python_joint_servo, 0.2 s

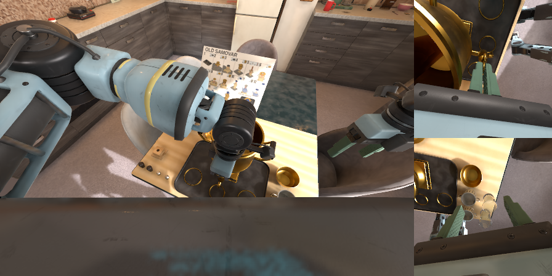R joints 128 85 -99 131 -82 97 -134, 330 -384 1053, 0 0 -100, 0 -100 0, 75. L joints 119 4 -102 113 95 -76 -7, 312 -51 979, 0 0 -100, -91 41 0, 4. Torso joints 468. Base. Head 0 54. Camera 146 0 1376, 58 0 -81, 0 -100 0
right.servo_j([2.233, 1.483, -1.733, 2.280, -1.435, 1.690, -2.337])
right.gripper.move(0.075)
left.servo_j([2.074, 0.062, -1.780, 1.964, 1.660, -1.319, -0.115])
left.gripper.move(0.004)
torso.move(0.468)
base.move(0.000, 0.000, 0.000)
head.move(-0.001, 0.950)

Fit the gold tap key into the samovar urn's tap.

left.servo_j([2.058, 0.057, -1.798, 1.960, 1.637, -1.309, -0.112])
left.gripper.move(0.000)
